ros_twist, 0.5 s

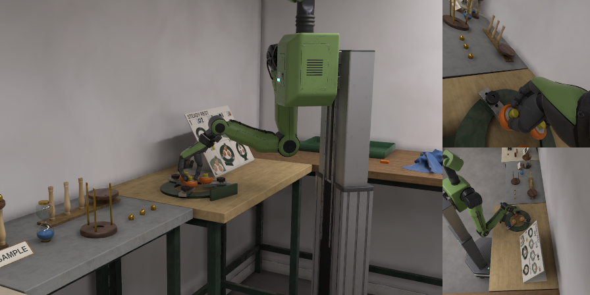R 418 -194 62, 0 0 -100, 99 -14 0, 21, tips 15 27 125, 24 66 125, 7 59 125, -10 40 66. Base. Camera 667 1727 537, -19 -97 -18, -98 19 1

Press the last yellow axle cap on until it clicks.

twist: {linear: {x: 0.000, y: 0.000, z: 0.000}, angular: {x: 0.00, y: 0.00, z: 0.00}}
gripper: {position: 0.000}
thumb: {thumb_x: 0.004, thumb_y: 0.049, thumb_z: -0.017}
index: {index_x: -0.004, index_y: -0.027, index_z: -0.007}
middle: {middle_x: -0.002, middle_y: -0.017, middle_z: -0.011}
ring: {ring_x: 0.000, ring_y: 0.000, ring_z: -0.007}
cmd_vel: {linear: {x: 0.000, y: 0.000}, angular: {z: 0.000}}
